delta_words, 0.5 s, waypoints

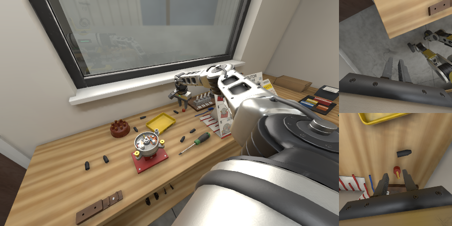R 94 446 653, 14 98 15, -74 0 67, 38. L -418 319 -93, 0 100 0, 100 0 -7, 16. Base. Head -45 38. Camera 505, 0 61 79, 100 0 0

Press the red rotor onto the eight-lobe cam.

R right 2 down 4 away 4 ccw 2 L right 0 B500500500
